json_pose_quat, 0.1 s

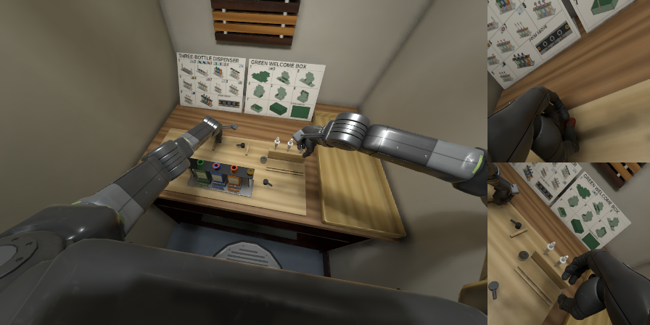R 466 -149 227, 0 0 -100, 98 20 0, 24, tips 14 28 124, 24 66 125, 6 67 125, -10 41 66, -22 39 59. L 674 236 6, 0 0 -100, -98 -21 0, 5, tips 18 -32 105, 18 -61 107, 6 -44 66, -10 -42 59, -22 -41 53. Base. Camera 66 10 689, 56 8 -82, 15 -99 0
{"right": {"position": [0.466, -0.149, 0.227], "rotation": [0.001, 0.631, 0.776, -0.001], "gripper": 0.024, "thumb": [0.014, 0.028, 0.124], "index": [0.024, 0.066, 0.125], "middle": [0.006, 0.067, 0.125], "ring": [-0.010, 0.041, 0.066], "little": [-0.022, 0.039, 0.059]}, "left": {"position": [0.674, 0.236, 0.006], "rotation": [0.002, -0.777, 0.629, 0.001], "gripper": 0.005, "thumb": [0.018, -0.032, 0.105], "index": [0.018, -0.061, 0.107], "middle": [0.006, -0.044, 0.066], "ring": [-0.010, -0.042, 0.059], "little": [-0.022, -0.041, 0.053]}, "base": [0.000, 0.000, 0.000]}

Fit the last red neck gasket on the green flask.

{"right": {"little": [-0.021, 0.039, 0.059]}, "left": {"position": [0.674, 0.236, 0.018], "gripper": 0.001, "thumb": [0.018, -0.034, 0.105], "index": [0.019, -0.057, 0.106], "ring": [-0.010, -0.042, 0.058], "little": [-0.021, -0.041, 0.053]}}
